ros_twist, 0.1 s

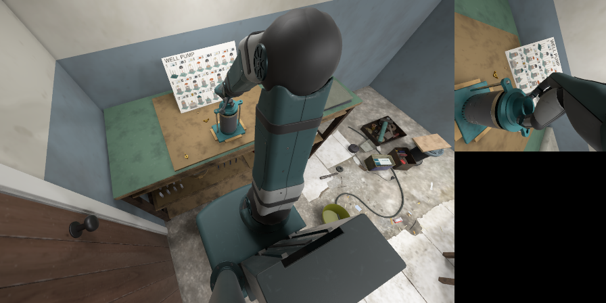R 544 -103 233, 12 -39 -91, 96 30 0, 25, tips 15 19 124, 15 72 125, 6 45 63. Base. Head -24 60. Camera 2 145 797, 46 -21 -86, -41 -91 0

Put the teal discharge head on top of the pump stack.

twist: {linear: {x: -0.004, y: 0.007, z: -0.014}, angular: {x: 0.00, y: 0.00, z: 0.00}}
gripper: {position: 0.010}
thumb: {thumb_x: 0.000, thumb_y: 0.000, thumb_z: 0.000}
index: {index_x: 0.000, index_y: 0.000, index_z: 0.000}
middle: {middle_x: 0.000, middle_y: 0.000, middle_z: 0.000}
cmd_vel: {linear: {x: 0.000, y: 0.000}, angular: {z: 0.00}}
head: {pan: 0.00, tilt: 0.00}
